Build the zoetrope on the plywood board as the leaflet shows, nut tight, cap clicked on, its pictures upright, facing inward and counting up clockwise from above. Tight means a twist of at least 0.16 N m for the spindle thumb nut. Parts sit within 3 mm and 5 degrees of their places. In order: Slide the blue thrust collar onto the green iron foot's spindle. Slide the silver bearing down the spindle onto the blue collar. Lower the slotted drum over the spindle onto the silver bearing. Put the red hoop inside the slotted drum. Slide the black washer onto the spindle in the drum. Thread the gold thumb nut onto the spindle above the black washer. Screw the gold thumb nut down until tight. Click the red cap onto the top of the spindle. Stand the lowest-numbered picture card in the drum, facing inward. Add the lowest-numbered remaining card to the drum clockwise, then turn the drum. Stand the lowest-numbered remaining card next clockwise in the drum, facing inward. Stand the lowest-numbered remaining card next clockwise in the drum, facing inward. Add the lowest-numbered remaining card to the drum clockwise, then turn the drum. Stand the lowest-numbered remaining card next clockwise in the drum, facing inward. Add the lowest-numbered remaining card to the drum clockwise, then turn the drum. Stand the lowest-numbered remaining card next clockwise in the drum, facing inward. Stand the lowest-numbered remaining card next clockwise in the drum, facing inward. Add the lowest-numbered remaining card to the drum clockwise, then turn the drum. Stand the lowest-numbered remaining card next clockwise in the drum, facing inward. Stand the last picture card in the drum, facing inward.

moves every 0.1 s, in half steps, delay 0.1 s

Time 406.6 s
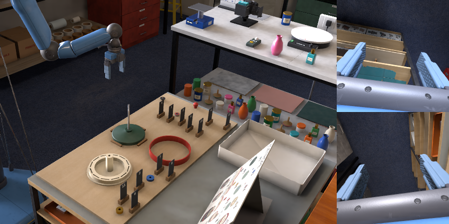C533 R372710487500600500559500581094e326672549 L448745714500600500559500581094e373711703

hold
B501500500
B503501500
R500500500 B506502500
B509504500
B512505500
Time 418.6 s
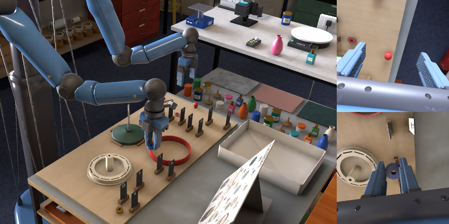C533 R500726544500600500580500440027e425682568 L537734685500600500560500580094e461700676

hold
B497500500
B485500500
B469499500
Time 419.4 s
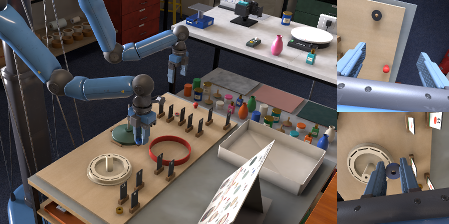C533 R486726554500600500580500440027e411682578 L523734695500600500560500580094e447700686

B480500500
L516508491
hold
hold
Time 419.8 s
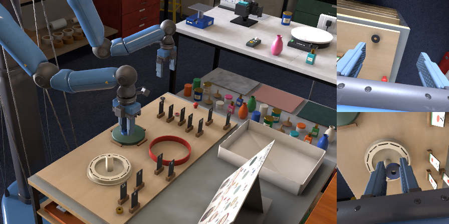C533 R476725561501600499580499440027e402682584 L513733702501600500560500580094e439700692

hold
hold
hold
hold
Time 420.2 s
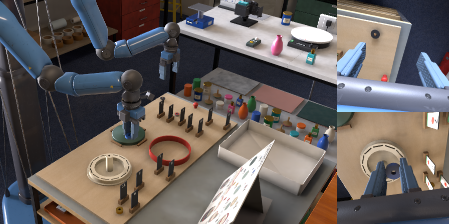C533 R479726559500600500580500440027e403682583 L515734701500600500560500580094e440700692

hold
hold
hold
R496496526 L505508485502482500460 B500500500
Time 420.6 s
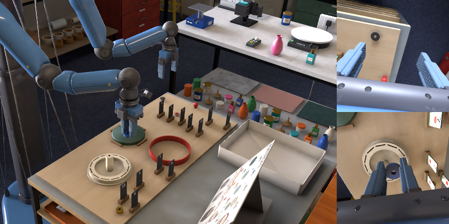C533 R478726560500600500580500440027e403682584 L515734701500600500560500580094e439700692

R486490557 L505514468506464501460
R480490580499500496500 L508520453507450507460
R483490590 L514526440504438513460
R486492595501500496500 L518530432501434516468
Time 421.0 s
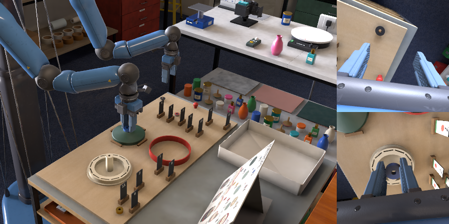C533 R476725571502600499580498440027e400685589 L516737694497600503539498592073e441699689

R490494596501500494500 L518532432499434520500
R488494595501500494500 L518530430496434522500
R484492593503500496500 L516526430495434519500
R484492581 L514526431491434519500
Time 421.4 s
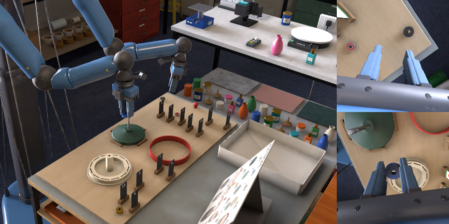C533 R473723592506600499580495440027e394691598 L520745679481598498489500599041e452695686

R486492560 L514526431488434520500
R493496531 L518526430488434520500
L520526428487436518500
L518522440487448514500
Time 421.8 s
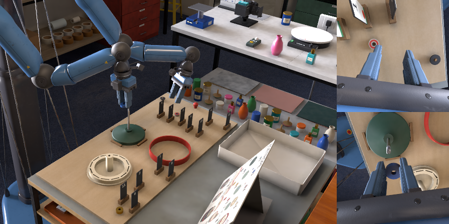C533 R470722605507600500580495440027e392692603 L523751664471593479442500581041e461689683

L514516456490462509500
L508508477495478503500
hold
hold
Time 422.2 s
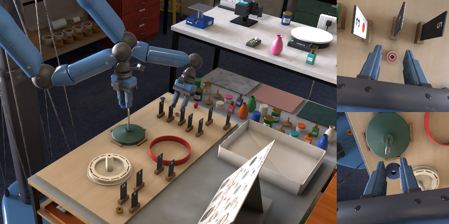C533 R471722605506600500580495440027e392692603 L527755653472589465420499561041e465686682

L500498502498500500500
L500500500
hold
R502500502500500502500
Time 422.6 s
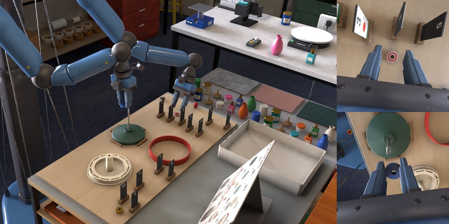C533 R470722605506600500580495440027e392692603 L527754654472589464420500560041e465686683

R509502518499500506500
R517502531498500512500
R519502532
R516502525499500504500
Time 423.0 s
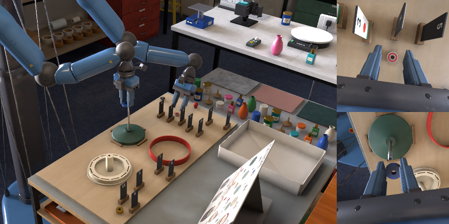C533 R472722609501600500580499440027e396689605 L526754653472589464420500560041e465686683

R508502514
R502504502
R498512498
R498518500
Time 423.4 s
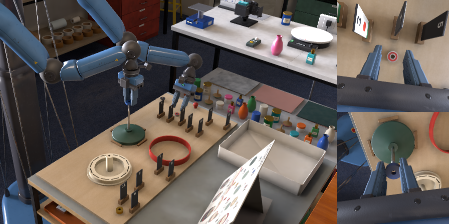C533 R475723612499600499580500440027e399687606 L527755654472589464420500560041e465686683

R500528500
R500536500
R500530500
R500522500
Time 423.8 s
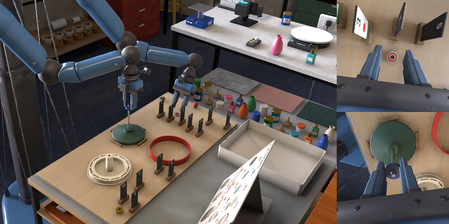C533 R475729612499600499580500440027e397688606 L526754654472589464420500560041e465686683

hold
hold
hold
hold
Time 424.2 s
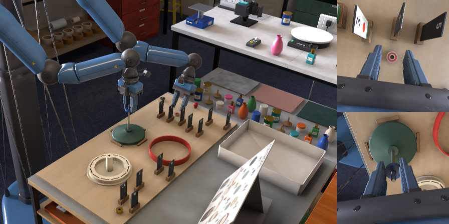C533 R475731612500600499580500440027e397688606 L526754654472589464420500560041e465686683

R500506500505500509500
R502504498507500517500
R500504500506500513500
R498500502502500502500
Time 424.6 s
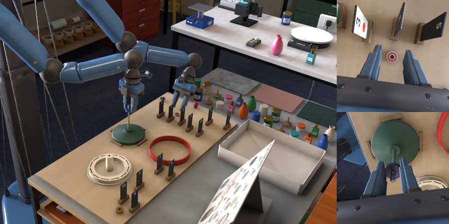C533 R474732612493600502580507440027e400686606 L526754654472589464420500560041e465686683

R498502500496500489500
R500502500493500483500
R500500500494500489500
hold
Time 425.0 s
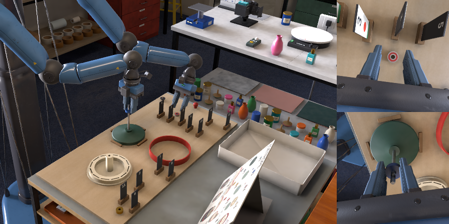C533 R475732612498600500580502440027e397688606 L527755654472589464420500560041e465686683

hold
hold
hold
R500514500
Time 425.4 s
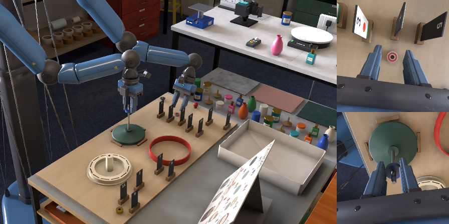C533 R475732612499600499580500440027e397689606 L527754654472589464420500560041e465686683

R500528500
R500526500
R500518500502500498500
R500508500512500492500
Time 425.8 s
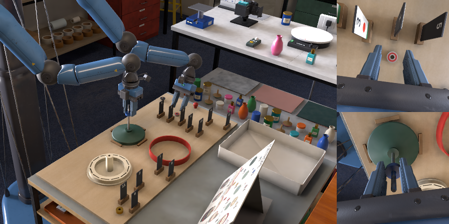C533 R475737612499600499580500440027e396689606 L526754654472589464420500560041e465686683

R500500500521500483500
R500496500526500480500
R500496500526500480500
R502496500526500480500
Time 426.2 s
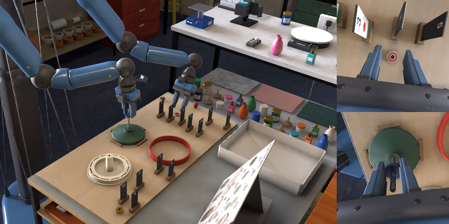C533 R475738612509599513580500440027e390693603 L527754654472589464420500560041e465686683

R502496500526500480500
R500496500526500480500
R500496500526500480500
R500496500526500480500
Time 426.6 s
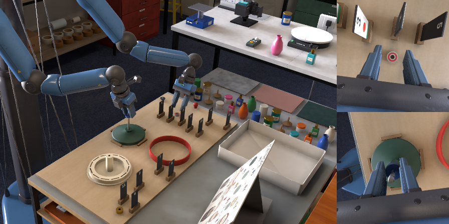C533 R475737612524592532580500440027e382697599 L527754654472589464420500560041e465686683

R500496500521500483500
R500498500502500498500
R500500500484500513500
R500500500484500511500
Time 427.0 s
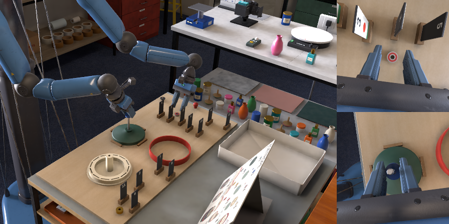C533 R475737612532585542580500440027e377699598 L526754654472589464420500560041e465686683

R500500500
hold
R500500500500500500500
R500504500498500502500 L498500500
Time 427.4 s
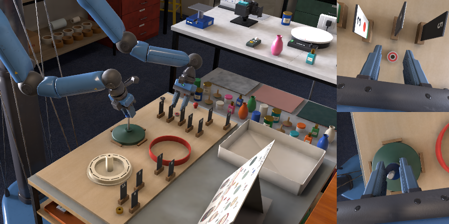C533 R475737612528589536580500440027e380698599 L527755654472589464420500560041e465686683

R500520500490500510500 L498512502
R500540500483500515500 L497524504500500498500
R500554500488500510500 L499530504
R500556500495500503500 L500530502
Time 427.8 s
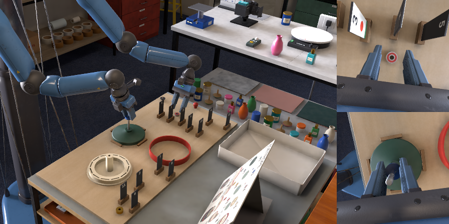C533 R475741612522593530580501440027e383697600 L526757654473589464420500560041e465686683

R498548500 L500520500
R498558500 L500514498500500500460
R498566500 L506512499
R498568500500500502518 L511510498
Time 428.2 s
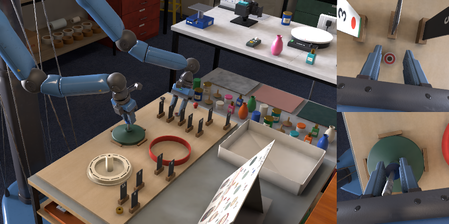C533 R475745612521594529580501440027e385695600 L525761654474589464420501560041e466685683

R513508496
hold
hold
hold
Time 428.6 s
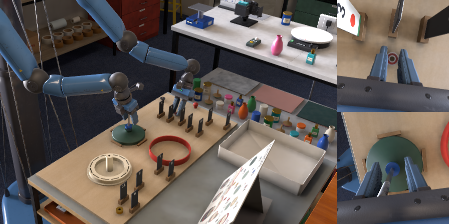C533 R476745612519594529580502440045e386696600 L526762654473589464420500560022e466686683

R500510500500500500482
R498508502
R498506500
R498504500
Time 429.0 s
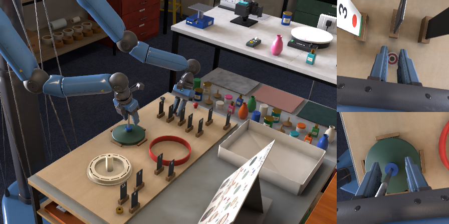C533 R477745612520594529580501440045e386695600 L526762654473589464420500560021e466685683

R498502500
hold
R500496498500500500518 L500500500
R495476493 L500492500
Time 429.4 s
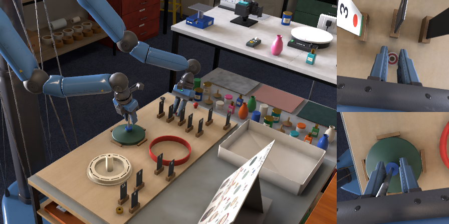C533 R476745612520594529580501440027e385696600 L526762654473589464420500560021e466685683

R492454486 L500476498
R489440480 L499442496499496496500
R486434475500496500517 L493412493499494494500
R479452468493470505500 L480402486499490494500
